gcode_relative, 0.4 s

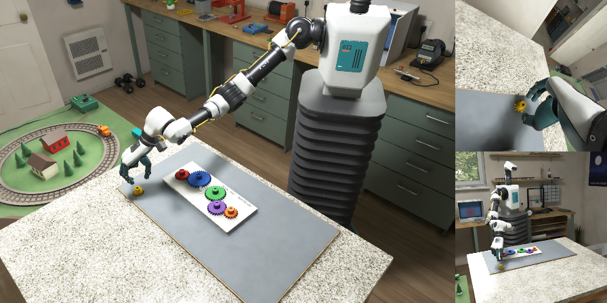R 493 -643 82, 0 1 -100, 56 -83 -1, 34, tips 15 22 124, 24 71 125, 6 71 125, -10 41 66, -21 39 59. Base. Camera 1241 -131 869, -76 -20 -62, -25 97 -2

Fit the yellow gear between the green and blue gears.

G91 G1 X7.4 Y-8.1 Z-20.7 A-0.2 B-0.2 C1.4 S34.0
